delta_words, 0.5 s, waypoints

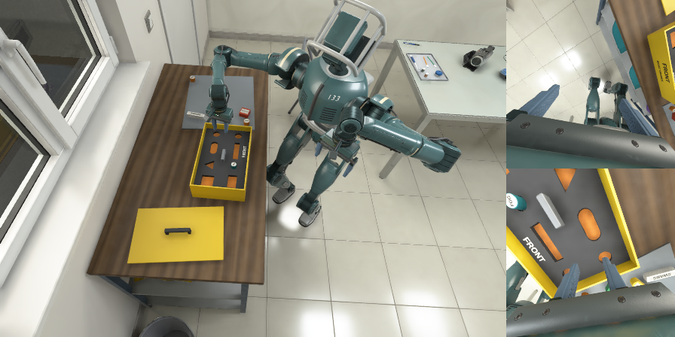R -109 968 899, 0 100 -1, -95 0 31, 43. L 306 784 582, 0 100 0, -71 0 71, 110. Base. Camera 1107, 3 82 57, 100 -4 0

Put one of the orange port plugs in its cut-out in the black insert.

R left 76 down 15 away 187 tipaway 1 open 2 L right 0 B500500500
